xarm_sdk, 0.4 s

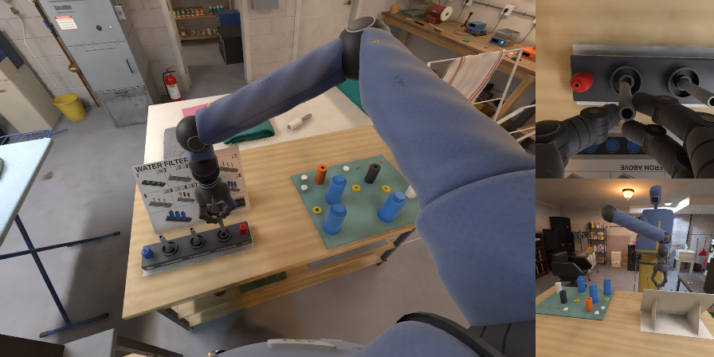R 606 87 181, 0 0 -100, -8 100 0, 4, tips 0 -15 177, 15 16 179, -15 8 177. Head -9 48. Camera 136 -16 879, 66 -11 -74, -16 -99 0
arm.set_servo_cartesian([605.8, 87.3, 181.4, -180.0, 0.2, -175.5])
arm.set_gripper_position(22)
arm.move_thumb(0.0, -14.5, 176.9)
arm.move_index(15.2, 15.9, 179.0)
arm.move_middle(-15.2, 7.8, 176.5)
head.move(-9.2, 47.8)

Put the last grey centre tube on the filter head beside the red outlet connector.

arm.set_servo_cartesian([606.2, 87.9, 169.6, -181.2, -0.1, -175.0])
arm.set_gripper_position(0)
arm.move_thumb(0.0, -10.6, 175.6)
arm.move_index(15.2, 10.0, 176.9)
arm.move_middle(-15.2, 7.9, 176.5)
head.move(-9.1, 47.8)
